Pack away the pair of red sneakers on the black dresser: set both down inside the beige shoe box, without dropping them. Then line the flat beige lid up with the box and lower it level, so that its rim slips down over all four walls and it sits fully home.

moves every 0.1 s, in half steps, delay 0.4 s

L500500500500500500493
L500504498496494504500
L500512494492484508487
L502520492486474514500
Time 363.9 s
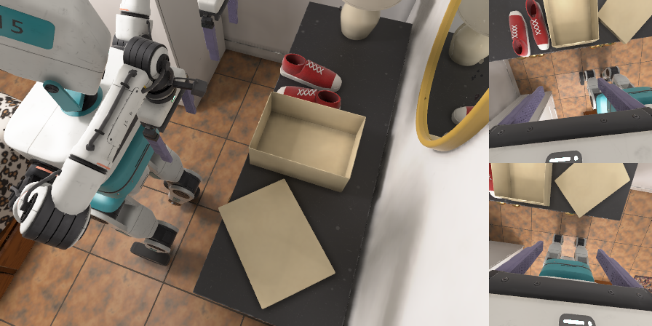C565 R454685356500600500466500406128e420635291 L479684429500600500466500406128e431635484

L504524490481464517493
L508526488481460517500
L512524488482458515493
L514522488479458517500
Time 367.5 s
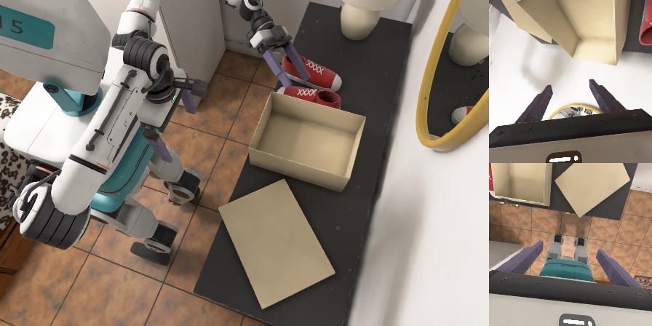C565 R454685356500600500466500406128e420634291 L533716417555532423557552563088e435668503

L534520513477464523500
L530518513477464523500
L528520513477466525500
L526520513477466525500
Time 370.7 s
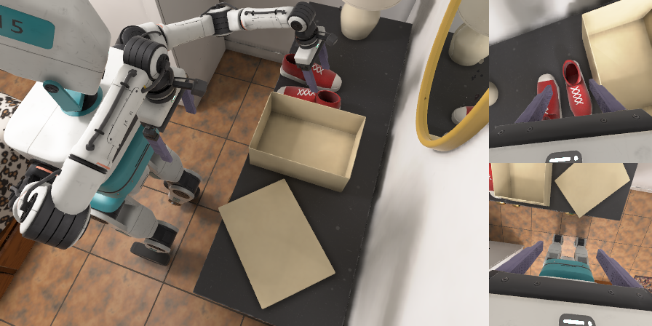C565 R454685356500600500466500406128e420634291 L554745442529596492460504408088e473712476

hold
L500516500
L500532500500500502500
L500550500
L498564498
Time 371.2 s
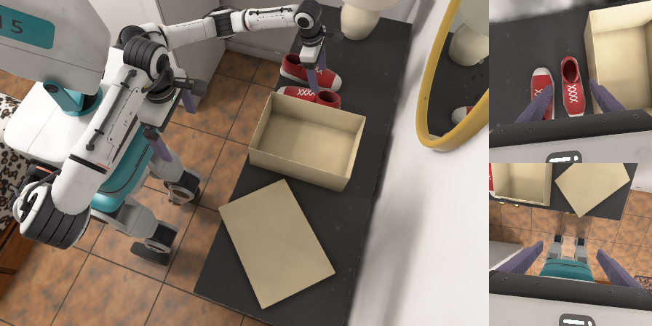C565 R454685356500600500466500406128e420634291 L553746442525596491466500406088e474712475

L498566498
L500562500
L500560500
L500556500
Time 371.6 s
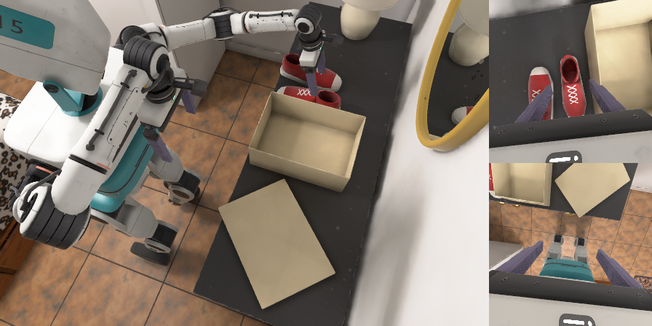C565 R454685356500600500466500406128e420635291 L553756442524597491466500406088e472716475

L500546500
L500532500
L500516500
hold
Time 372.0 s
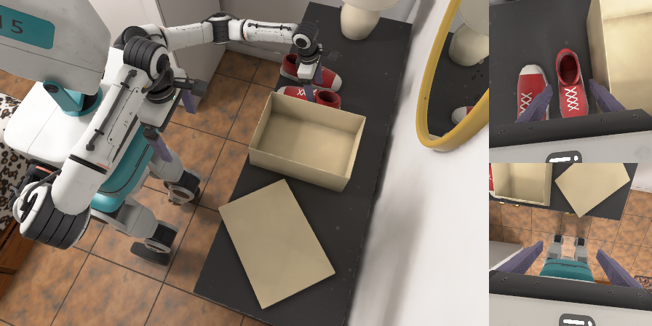C565 R454685356500600500466500406128e420635291 L553770441524597491466500406088e469721476

L500500500
hold
L500500500500500500460
L500500500500500500460
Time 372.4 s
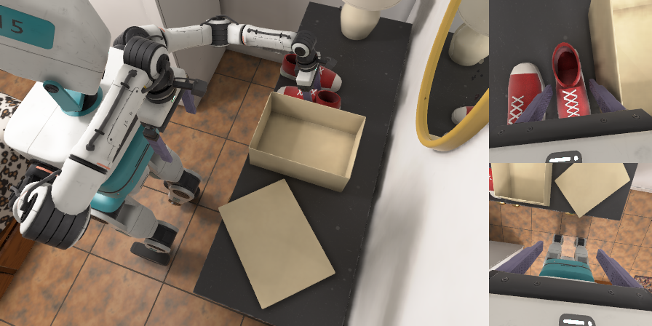C565 R454685356500600500466500406128e420634291 L553774441524597491466500406088e468722475

L500500500500500500460
hold
L500500500500500500460
L500500500500500500490
L500500500500500500490
L500500500500500500490
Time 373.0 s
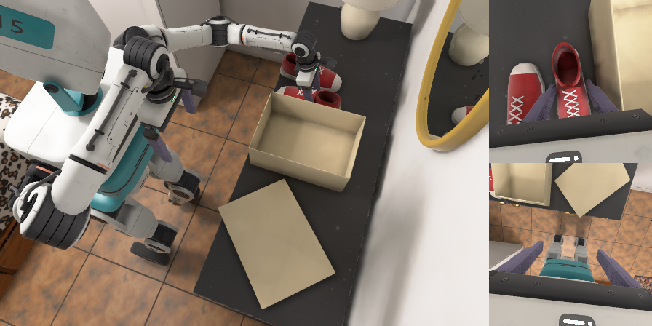C565 R454685356500600500466500406128e420634291 L553774442524597491466500406058e468722476

L500498498500500500490
L500494498500500500490
L500486498500500500490
L500472500500500498490
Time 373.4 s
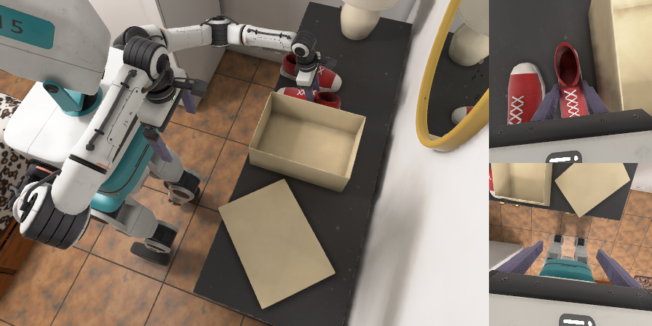C565 R454685356500600500466500406128e420634291 L553774442524597491466500406051e468722476

L500460502500500498490
L500436502500500500490
L500416500500500500490
L500404500500500500490
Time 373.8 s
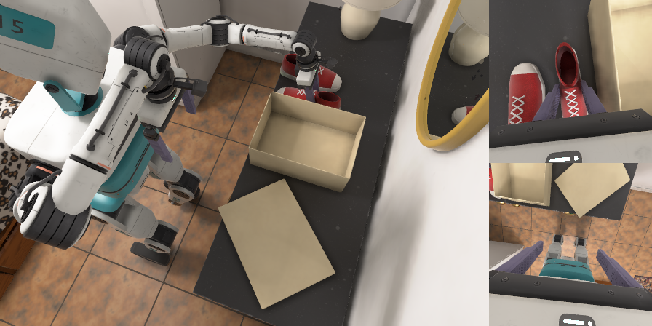C565 R454685356500600500466500406128e420635291 L553770441525597491466500406046e468722476

L500402500500500500490
L500400498500500500490
L498402494500500500490e524454489
L497410478500500500490e524446489
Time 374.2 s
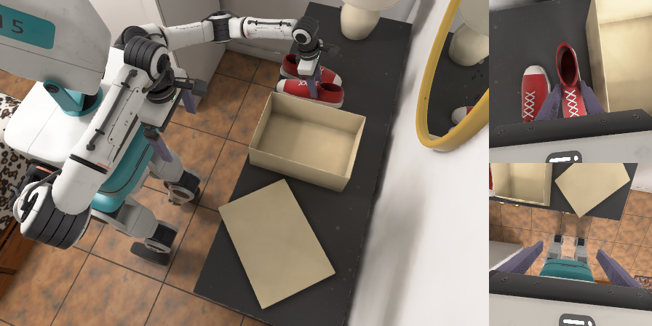C565 R454685356500600500466500406128e420634291 L553755442524597491466500406043e472716475

L493422458500500500490e520446489
L488452430e518456485
L485482411e517480477
L483500401e519486471
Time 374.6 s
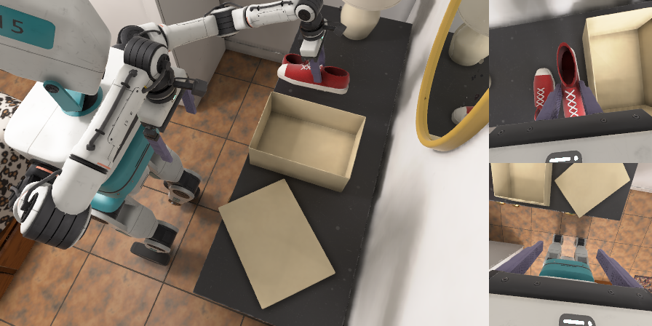C565 R454685356500600500466500406128e420635292 L552732438524597491466500406039e477706473

L483502401e519492465
L481500401e521498455
L481502401e521488455
L483502401e522488449
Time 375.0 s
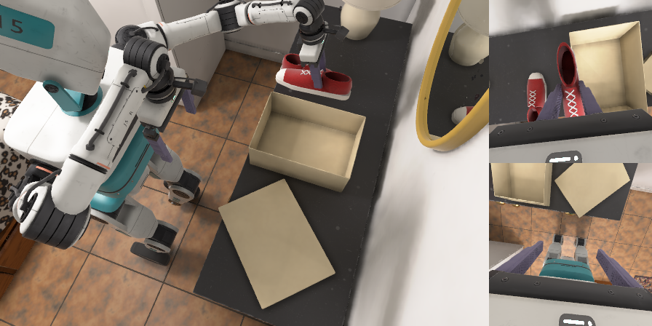C565 R454685356500600500466500406128e420635292 L549728419524597492466501406039e481700468

L483500403e520496443
L483502409e518498441
L485502417
L488500438
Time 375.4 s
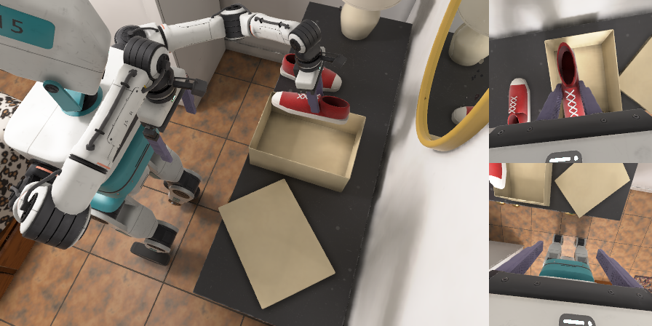C565 R454685356500600500466500406128e420635292 L545729397524597492466500406039e486698457

L493498460
L497498482
L498498494
hold
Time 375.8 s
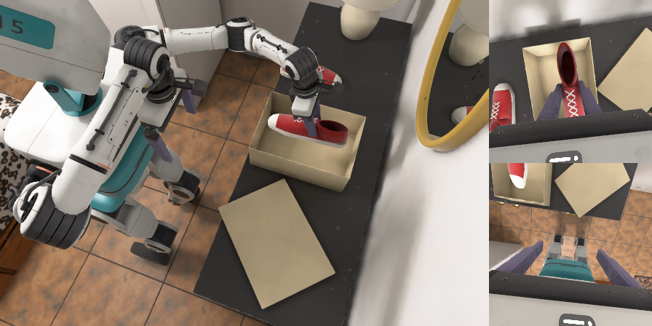C565 R454685356500600500466500406128e420635292 L542730381524597492466501406039e489697445

hold
L498518502
L498540502
L498564504
L498584504
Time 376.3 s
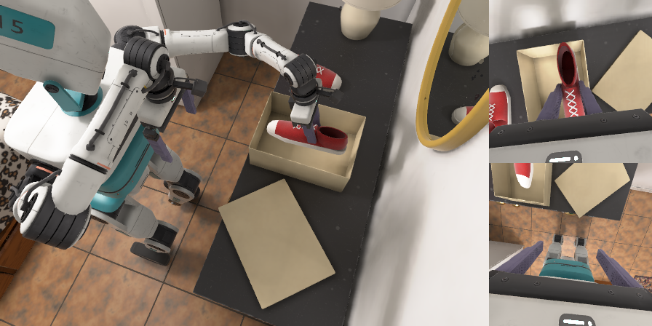C565 R454685356500600500466500406128e420635291 L542730380524597491466500406039e490697443

L498598502
L498600502
L498594500
L498584500e488530510
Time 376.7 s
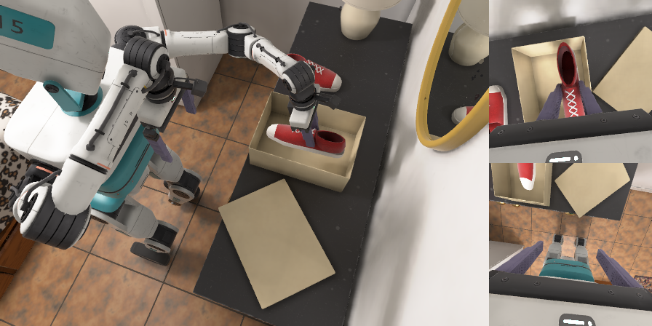C565 R454685356500600500466500406128e420635291 L542740380524597491466500406039e488705446

L500562500
L500542502
L498530500
L498526500500500500529
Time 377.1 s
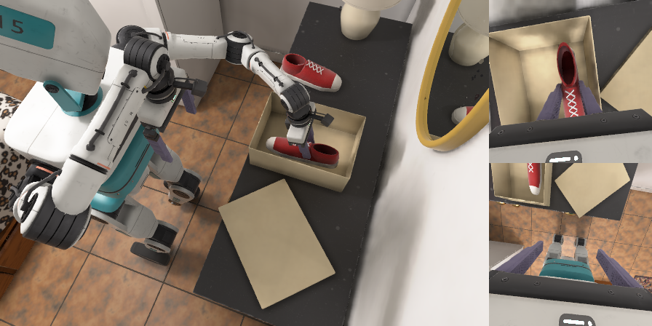C565 R454685356500600500466500406128e420634291 L541762380524597491466500406039e485714448

L500514498
L500504500
hold
hold
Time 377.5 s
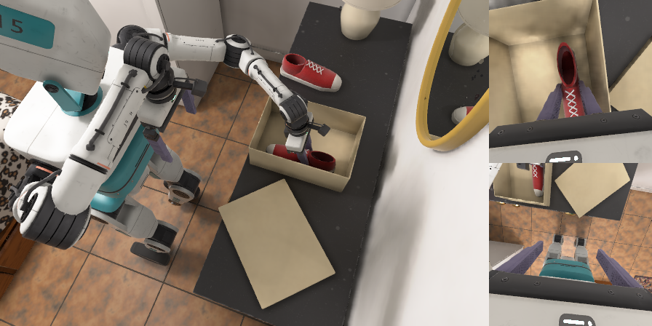C565 R454685356500600500466500406128e420634291 L541772381524597491466500406039e484717449

hold
hold
hold
L500482500
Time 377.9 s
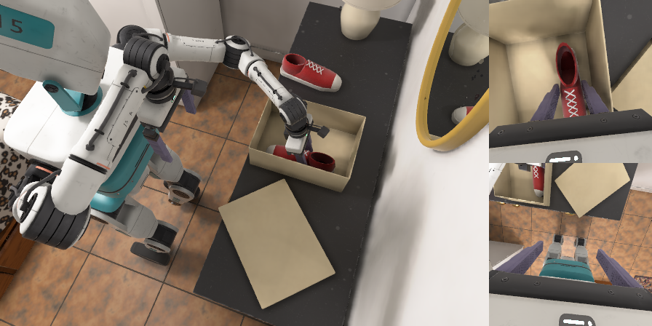C565 R454685356500600500466500406128e420634291 L542773381524597491466500406068e484717449

L500460500
L500432500
L500412500
L500400502
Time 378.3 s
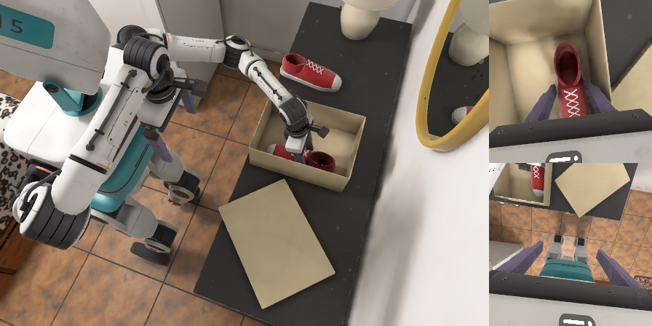C565 R454685356500600500466500406128e420634291 L541772381524597491466500406068e484717449

L500400510500502500503
L503424540
L508454574500500502505e492474552
L509482596
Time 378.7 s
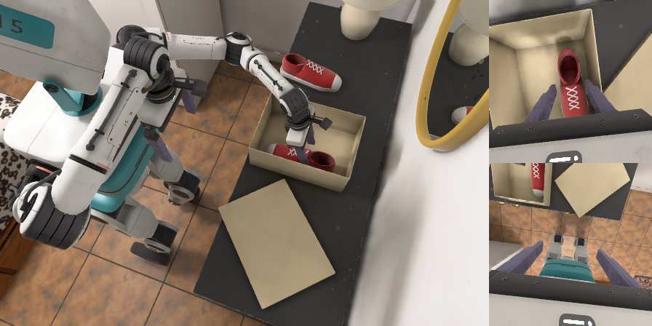C565 R454685356500600500466500406128e420634291 L541754381525596491466500406068e486710448

L511498604500502500500
L509504604
L509506604500502500505
L511506604
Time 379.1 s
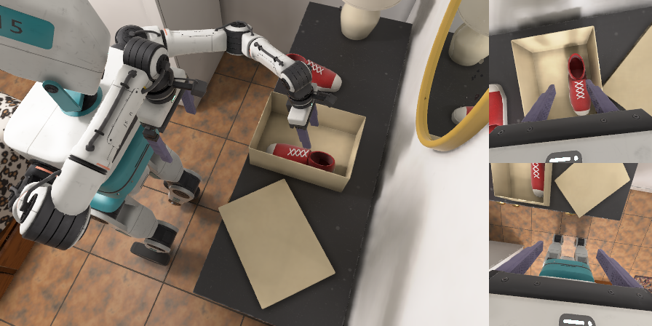C565 R454685356500600500466500406128e420635291 L543742395524597491465500406073e485704458

L509506606502502502500
L509506604
L511506604500500500505
L509506606500500500500
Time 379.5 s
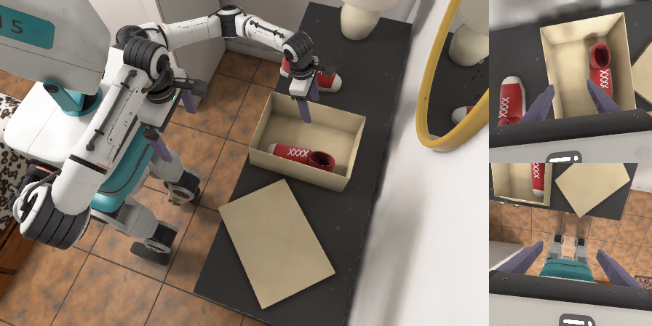C565 R454685356500600500466500406128e420635291 L545743418525596490464500407078e477704473

L509506606500502500500e463482543
L511506604e467484535
L511504602502500500504e471488527
L509506598502502500500e477488521
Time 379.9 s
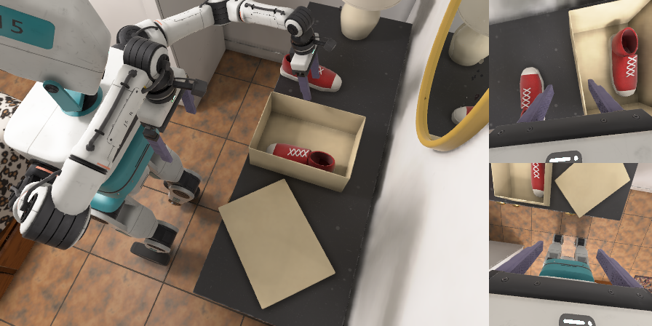C565 R454685356500600500466500406128e420635291 L547744438524597490463500407083e469702484

L507506592
L506502572
L505502546
L503502522
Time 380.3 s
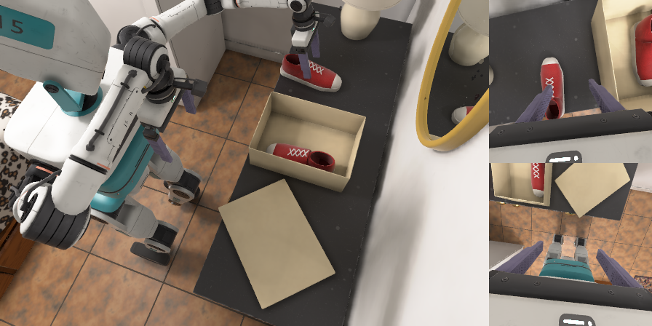C565 R454685356500600500466500406128e420635291 L549745461524597490461500408087e463699491

hold
hold
L500500500
L500502500
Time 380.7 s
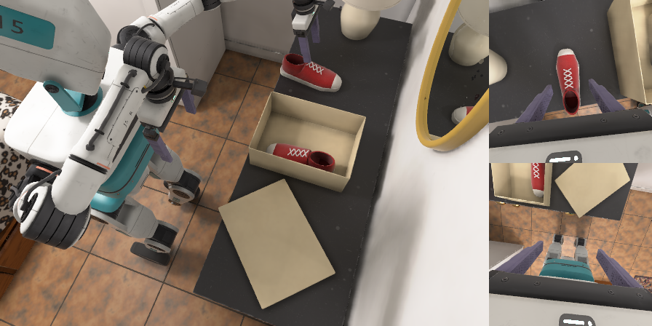C565 R454685356500600500466500406128e420635292 L550746475523597489461500408087e461698492

L498512500
L498528502
L498548502500502500500
L498562502
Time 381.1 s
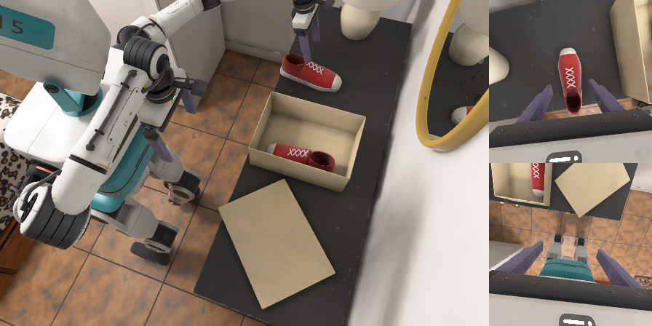C565 R454685356500600500466500406128e420635292 L550747475524597490461500408087e461698492

L498566502
L498562500
L498558500
L500556500
